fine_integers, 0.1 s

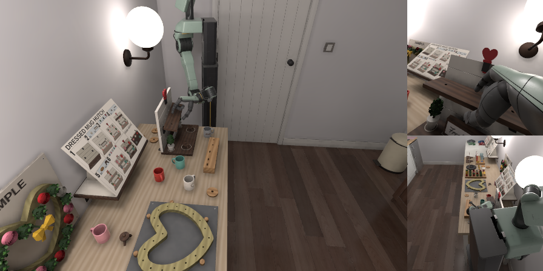R 136 603 198, 53 44 -73, 81 -2 58, 39, tips 19 16 148, 19 95 150, 8 52 90, -13 49 80. Base. Camera 62 1828 896, -6 -81 -58, -100 7 -1
13552,60263,19825,18642,21096,11063,3923,1897,1561,14845,1940,9547,15028,833,5243,8978,-1343,4885,7967,0,0,0

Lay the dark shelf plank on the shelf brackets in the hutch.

13760,60250,19798,18706,21145,10966,3933,1879,1571,14834,1932,9570,15028,834,5245,8991,-1341,4885,7979,-1,0,3
